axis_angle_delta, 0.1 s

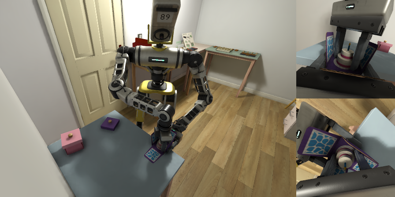R 463 66 13, 0 0 -100, 97 23 0, 51. L 461 66 13, 82 -56 6, -56 -83 0, 84. Base. Camera 919 32 590, -83 -9 -55, -12 99 3

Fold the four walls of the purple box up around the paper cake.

right position: 0.0 0.0 -0.4; rotation: 0.66 -0.50 -0.56 0.2; gripper: 5.1
left position: 1.8 -1.2 0.0; rotation: 0.51 0.86 0.00 3.5; gripper: 8.4
base: 0.0 0.0 0.0
